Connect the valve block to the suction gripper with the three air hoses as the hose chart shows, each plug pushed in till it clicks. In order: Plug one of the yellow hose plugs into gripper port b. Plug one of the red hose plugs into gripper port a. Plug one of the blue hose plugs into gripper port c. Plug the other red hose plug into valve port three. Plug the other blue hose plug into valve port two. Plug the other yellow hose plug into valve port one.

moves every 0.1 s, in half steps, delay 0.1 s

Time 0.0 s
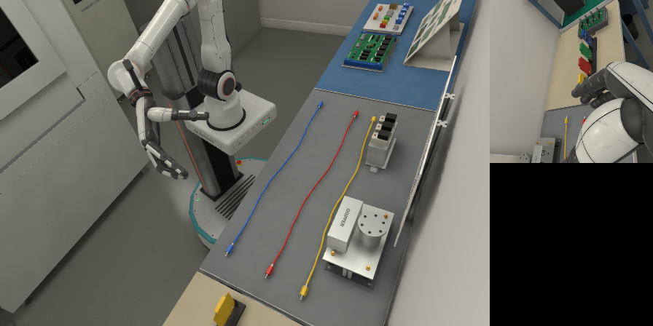C548 R441651408591530471461539417136t521485675i530648677m506649678r482650673l460647646e454598538

hold
Ri499500500m500498500
Ri497500500m500473498r500485502l500497502
Ri494500500m501437479r501441491l502469509
Ri493500499m502424446r502417458l509424494
Rm503447440r503432425l510415454
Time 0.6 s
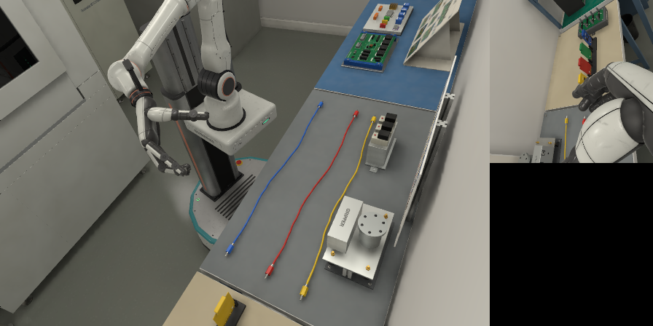C548 R441651408591529471461539417117t521484675i525648677m506598665r483605669l462624654e454598538

Rm502479459r502471436l506448436
Rm501496485r501495468l501487452
Rm500499491r501500493l500502483
Rm500500493r501500497l501500495
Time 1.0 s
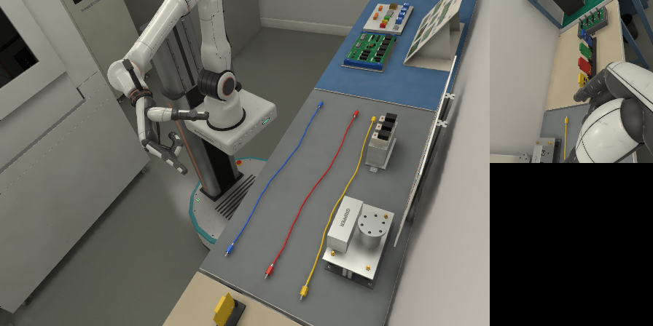C548 R441651408591530471461539417097t521484675i522643678m509562612r485557596l469554590e454598538

Rl501500497 B500497504
Rl501500497 B500491514
B501481527
Rl500501498 B502472540
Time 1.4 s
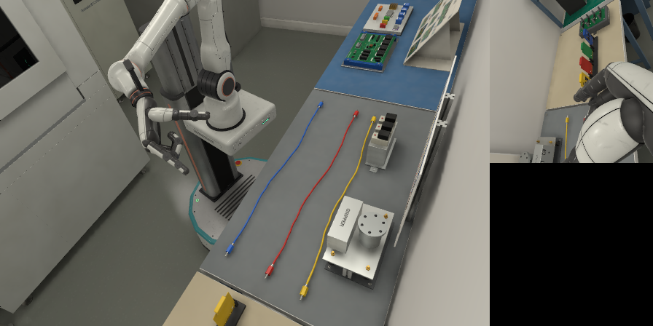C548 R443651407592530473463538415097t521484675i522643678m509562605r486557594l470554586e451598536

B503465551
B503459561
B504454568
B505452572
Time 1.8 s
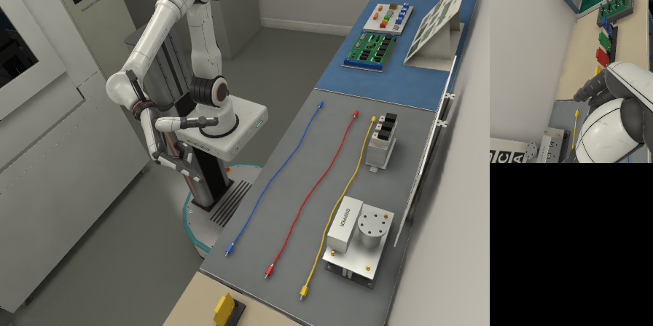C548 R454651398595529489478539410097t521484675i522643678m509562605r486557594l470555585e440598525

R501500498 B505451573
B505452571
B504455567
B503461559
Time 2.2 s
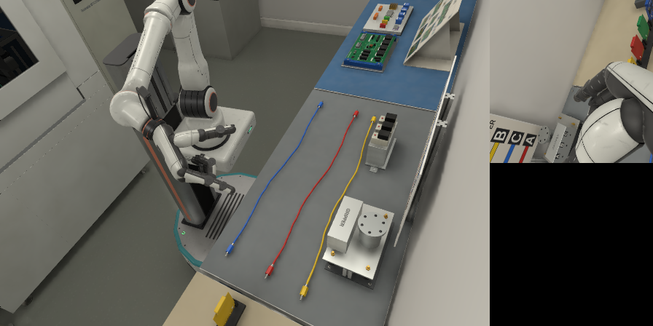C548 R471651388595529510498539408097t521484675i522643678m509562605r486557594l470555585e429598510

B503466552
B502473540
B501481527
B500492513
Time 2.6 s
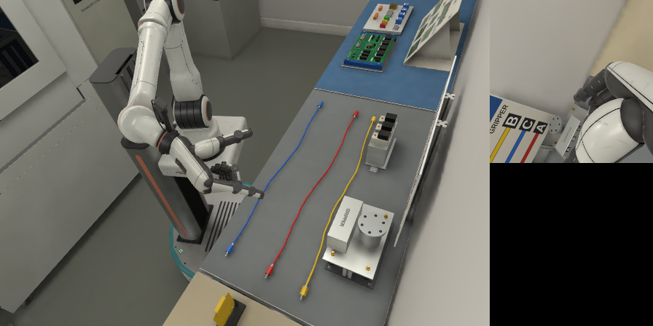C548 R483651384593529524511539409097t521484675i522643678m509562605r486557594l470555585e424598500

hold
hold
hold
hold
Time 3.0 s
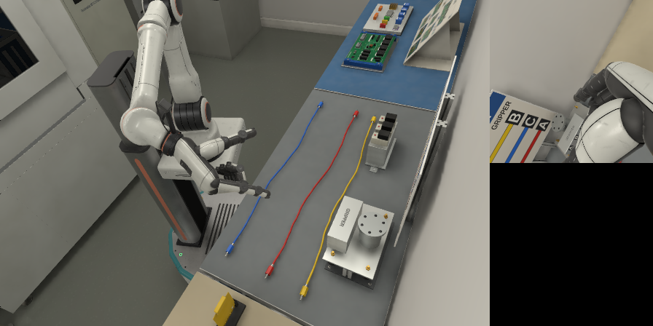C548 R484651384592529525512539409097t521484675i522643678m509562605r486557594l470555585e424598500

hold
hold
R506506501506500501500t500504501i500498500
R508512502514502503500t500509501i500492500
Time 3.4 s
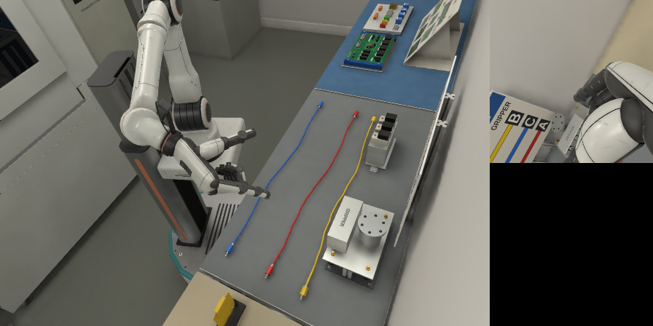C548 R484652384592529525512540409095t521485676i522641678m509562605r486557594l470555585e424598500

R514520503523502506500t500514501i500492499
R519528504530502508500t500513500i500493498
R521532502531504510500t500512500i500492499
R520534501532506512500t500512500i500488500
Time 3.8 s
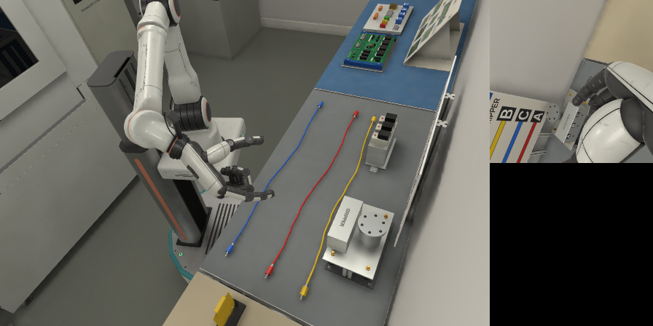C548 R488658385591528529507559420072t522502676i522630678m509562605r486557594l470555585e423598496

R518534502532506512500t500513500i500486500
R517536500532508514500t500512500i500486498
R516536499530510516500t500510499i499487490
R515536497529510517500t500509494i501487482
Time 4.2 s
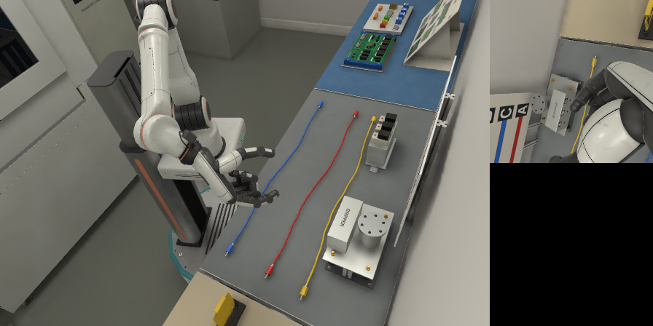C548 R492666385590530530496577437047t522517676i522610674m509562605r486557594l470555585e422597489

R515536497530510518500t500510487i502489482
R514536495528512519500t500508486i502490490
R513538494525512522500t500503492i502490497
R512536492523514523500t502506490i501494499
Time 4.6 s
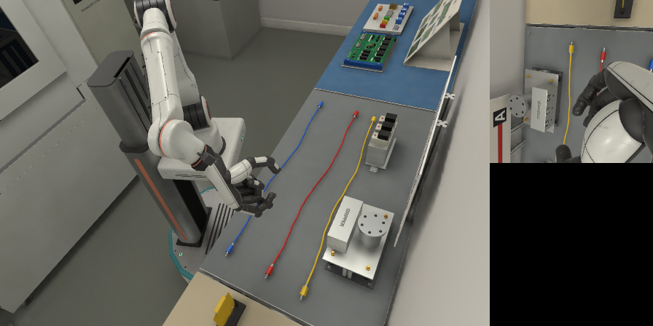C548 R494675384588537529478587456029t522529662i524595657m509562605r486557594l470555585e423596482

R509536489522514524500t502510493i500495500
R509536489520516525500t502511495i500497500
R507536485517518525500t501508498
R507536483515518526500
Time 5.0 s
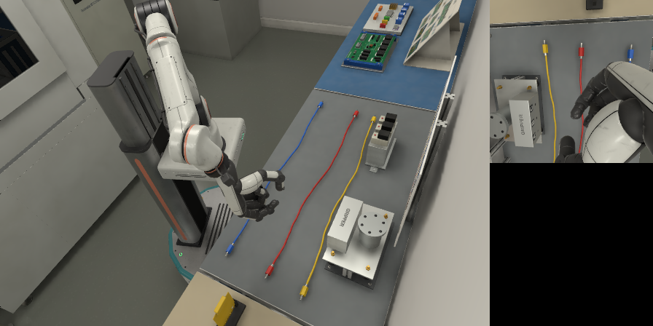C548 R496684381584549525457587474015t524540655i525591657m509562605r486557594l470555585e425597474

R506534481514518527500t500502500
R508534480512518528500
R506532477509518528500t500502500
R506532474506520530500t500501499i500496499l501500499
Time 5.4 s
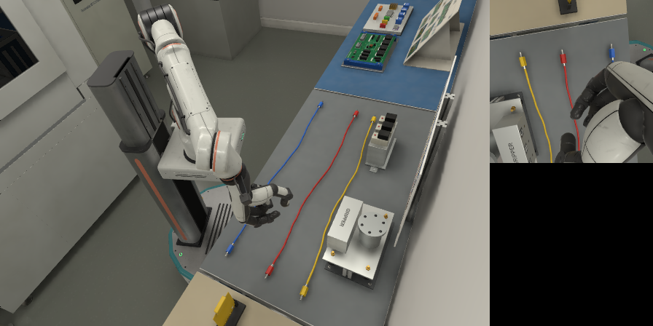C548 R497692375575564519437577489012t524543655i525591657m509562605r486557594l470555585e430598464

R507528471503520529500t500501500i500499500l501500500
R508526470501520529500t500502499i500497499l500500499
R508526465499520530500t500500501i500501500l500500501
R508524465498518528500
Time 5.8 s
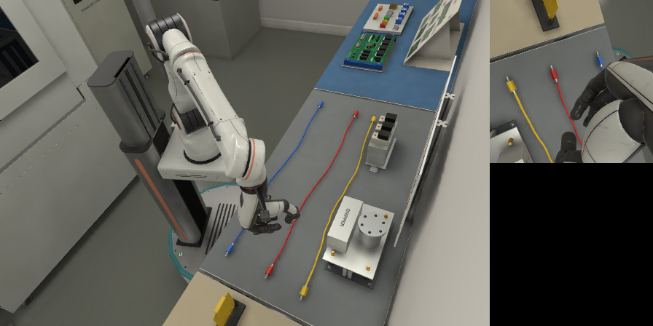C548 R497699368560579509420560502010t524544654i525589656m509562605r486557594l470555584e437602455

R511522463496520529500t500499500
R513520462493520529500
R514520461493518529500l500500499
R514520461492518530500
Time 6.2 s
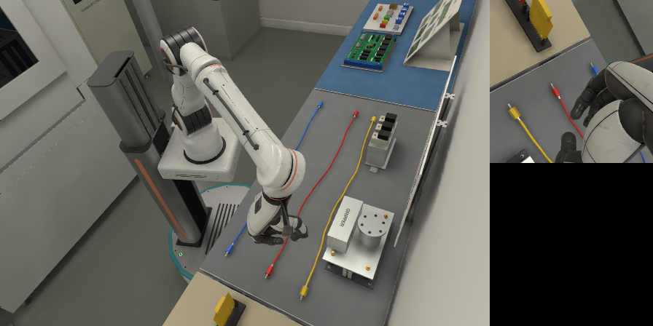C548 R499705358541591498410541512011t524543654i525590656m509562605r486557594l470555585e448608444

R517520461491518528500
R521522464491518528500
R525526466492518530500
R529532468493518529500
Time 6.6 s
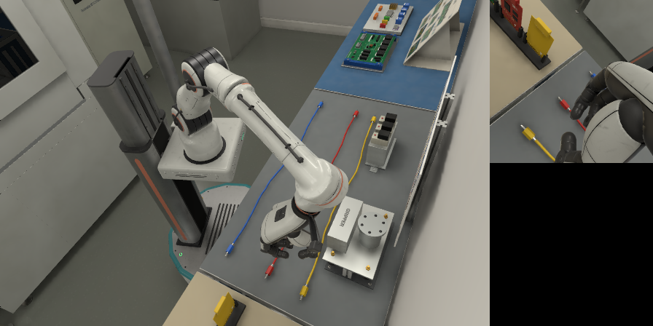C548 R501709350521597489405523522011t524543654i525590656m509562605r486557594l470555584e457616436

R532542480500516524500
R532550490505516521500
R532552500507514514500
R526548506510510508500
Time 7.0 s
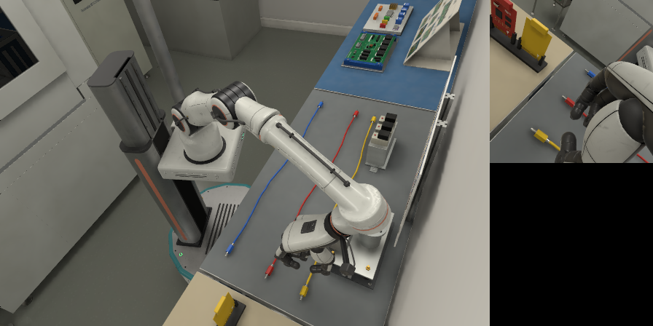C548 R508720346499599490407503536011t524543654i525590656m509562605r486557594l470555584e474642423

R518534509508506502500
R512524506506502498500
R506510505505500497500
hold
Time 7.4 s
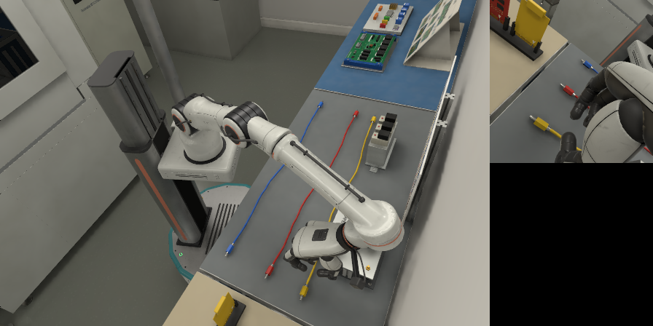C548 R511726347498600495408500539011t524543654i525590656m509562605r486557594l470555584e477651420

hold
R498496501500500500500
hold
R497502502
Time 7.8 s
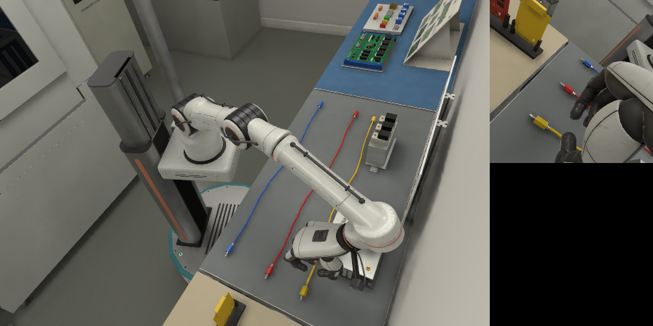C548 R511726347498600495408500539011t524543654i525590656m509562605r486557594l470555584e477651419

R493512500498498501500
R488526496496498501500
R482542491492496503500
R476550490492494503500
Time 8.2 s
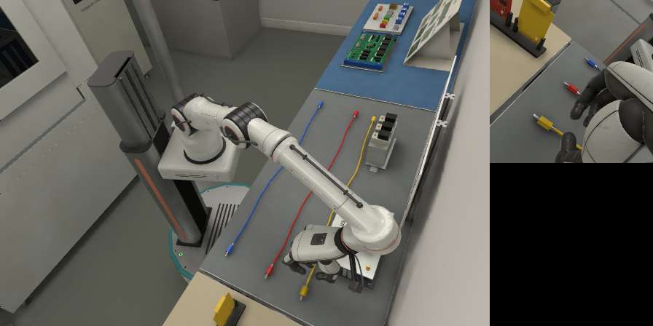C548 R509732346496600492407500537011t524543654i525590656m509562605r486557594l470555584e477650420

R479548490494494502500
R483540490494496502500
R488526494
R493514497
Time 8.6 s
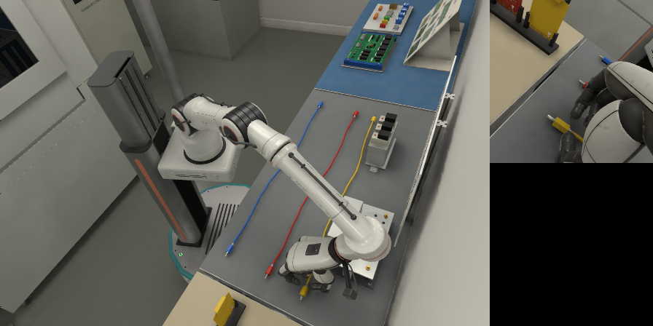C548 R506741343495599489406499535011t524543654i525590656m509562605r486557594l470555584e476650419

R496508498
R496508498
R497504499
hold
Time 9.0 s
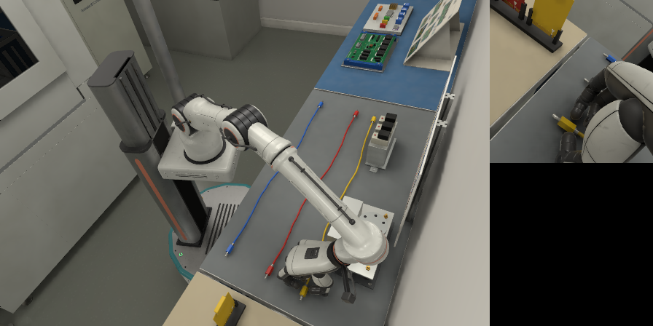C548 R505744342495599489406500535011t524543654i525590656m509562605r486557594l470555584e476651418

hold
hold
hold
R498496504
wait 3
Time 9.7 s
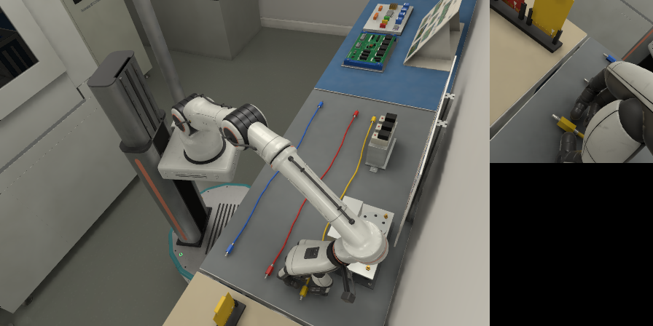C548 R505744343495599489406500535011t524543654i525590656m509562605r486557594l470555584e476651419

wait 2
R499502503
R498504501
R498504501
R499498503
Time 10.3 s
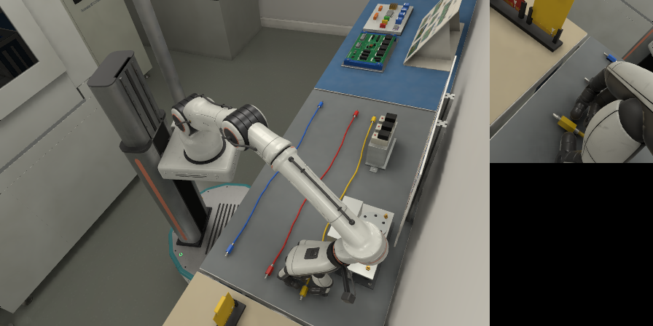C548 R505744343495599489406500535011t524543654i525590656m509562605r486557594l470555584e476651419

Rt500500501
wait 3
R497498502
hold
R498496501
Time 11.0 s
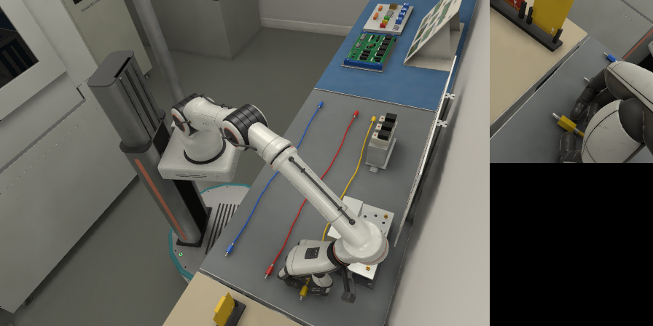C548 R505744343495599489406500535011t524544655i525590656m509562605r486557594l470555584e476651419

R498494501
hold
hold
hold
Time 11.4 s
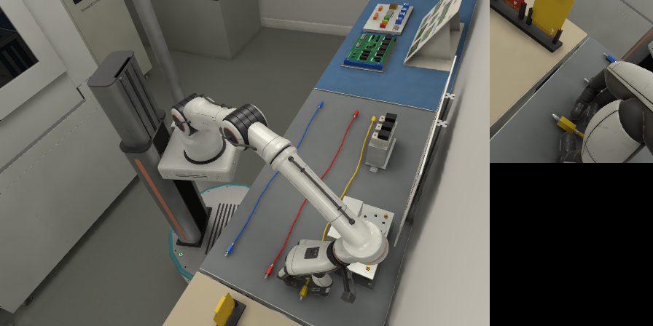C548 R505744343495599489406500535011t524543655i525590656m509562605r486557594l470555584e476651419

Rt500505500i500495500
hold
Ri501495500
Rt500503500i501495500
Ri501495500
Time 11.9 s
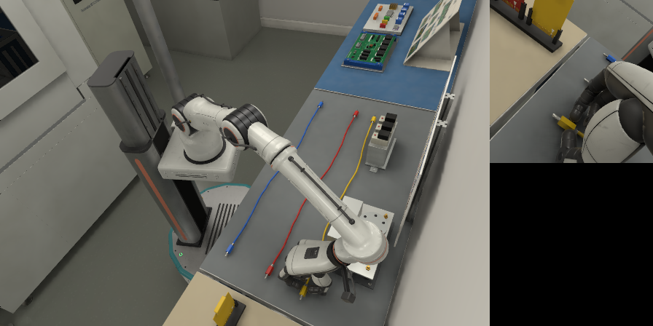C548 R505744343495599489406500535003t524548655i526584657m509562605r486557594l470555584e476651419

Rt500503500i500495500
Rt500500499i500498499
Rt500502498i500497498m500500498r499501498l501501498
R499494506t501504498i501495498m500500496r499501496l501501497
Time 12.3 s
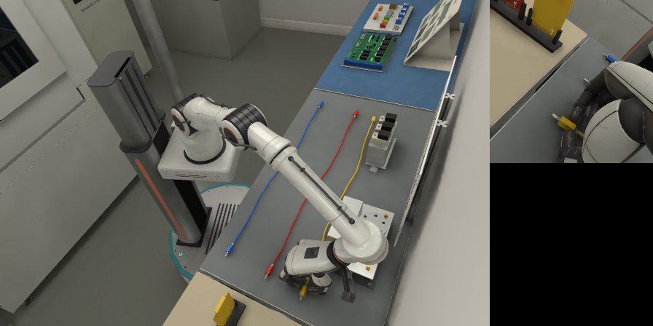C548 R505744343495599489406500535002t524549655i526582657m509562604r486557593l470556584e476651419

R497482514m500500496l501501497
R493478529t500504499m500500497r500500497l500500497
R489486551t500505498i500497498m500500498r500501497
R483478560500494500500i500496498m500500497l500500498
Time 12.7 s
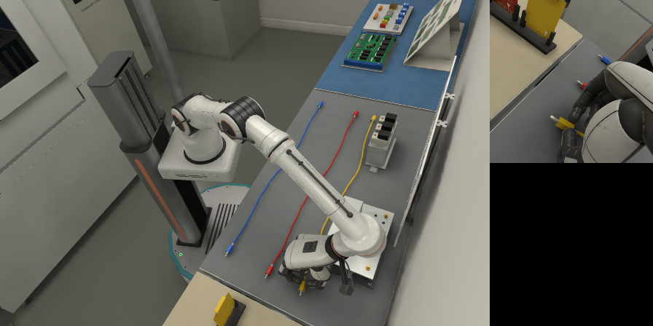C548 R504741349496599488406500535000t525550655i526580657m509562600r486558589l470556580e475643423

R475450556500480500500t501506498i501495498r500501498l501501498
R470430548497468499500m500501497r500501498
R473434553497458499500t501507497i501493497m500501497r500501497l501501498
R481448560498454501500
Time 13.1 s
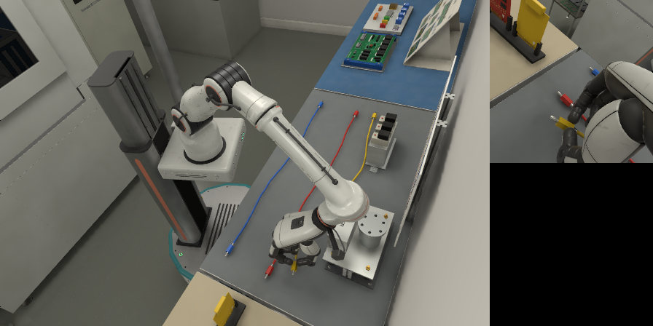C548 R499729360500599486401502512000t525551655i526580657m509563596r486559586l470557578e466621437

R486456564498452501500t501509496i501492496m500500498r500501498l500500498
R492464562498452501500
R497472558498452501500t501510496i502491496m500500498r500501498l500500498
R501478558497452502500
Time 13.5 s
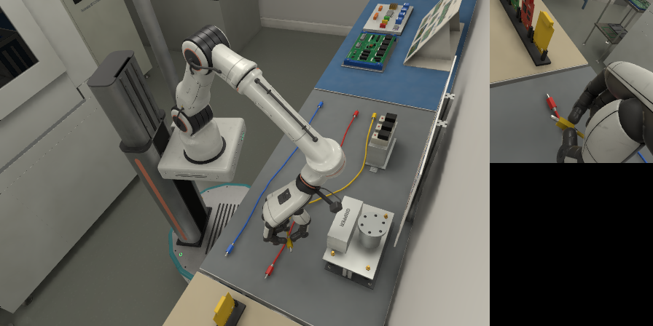C548 R497722373506599485403502474000t525551655i526580657m509563594r486560584l469558576e455607454

R504482558496452501500t501511495i502490495m500501497r499501497l500501498
R507486559497452499500i502489494
R509490555497452499500
R514496551499450498500t501512495m500500498r500501498l500501499
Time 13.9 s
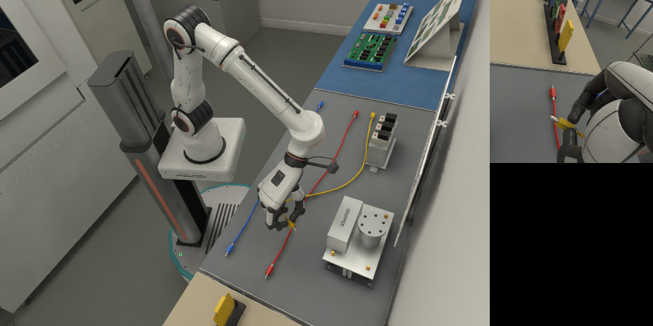C548 R499719386512598485420501440000t525551655i527580657m509564591r485561581l469559574e443600467

R519502548499452498500
R524512542497454499500
R530522530497458499500
R533526516499470498500
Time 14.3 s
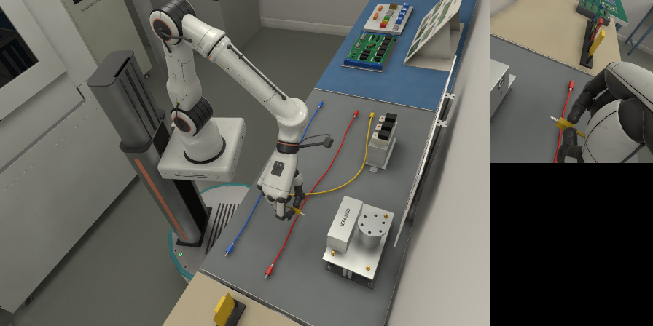C548 R505722395517598489446499416000t525551655i527580657m509564589r486561580l468559573e436598474

R529520499501486497500
R522512492
R518506490
R513500494
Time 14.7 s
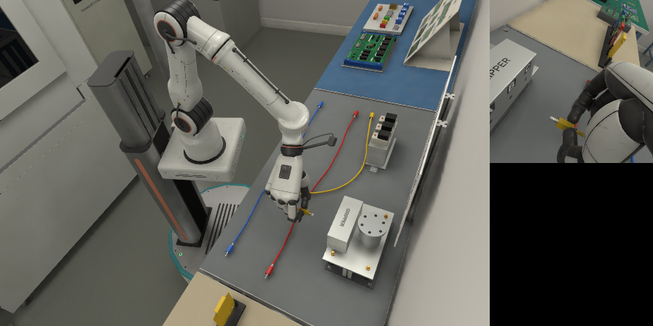C548 R510725394518598490451500413000t525551655i527580657m509564589r486561580l468559573e440599472

R505498497500500500500
hold
hold
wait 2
R499500498
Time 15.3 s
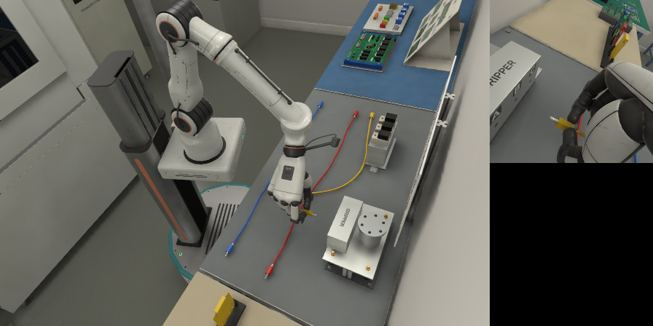C548 R511725394518598490451500413000t525551655i527580657m509564589r486561580l468559573e441599471

hold
hold
hold
R508498494501500502500
R521496488502500503500
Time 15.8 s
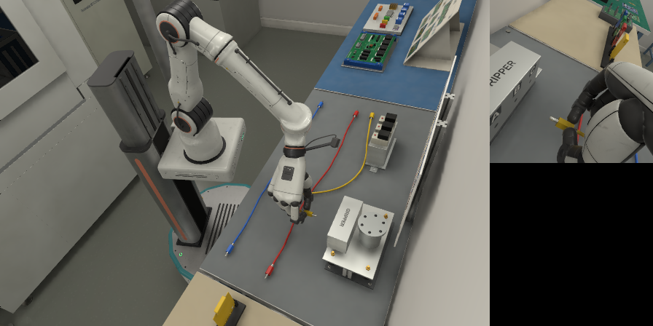C548 R511725394518598490451500413000t525551655i527580657m509564589r486561580l468559573e442599471

R535492481503500505500
R543490478503500508500
R540494480
R530498484501498502500
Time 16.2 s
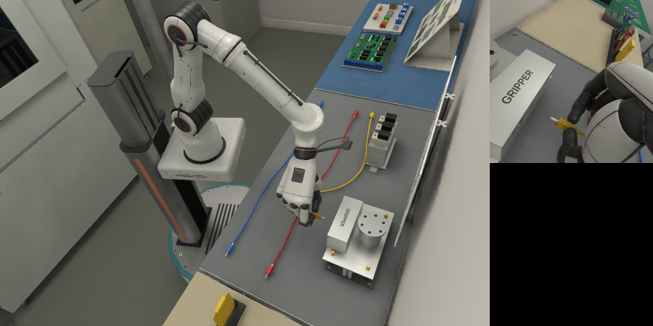C548 R519724389513599492451500413000t525551655i527580657m509564589r486561580l468559573e449602466

R521496488
R513496491
R508498494
R507498495
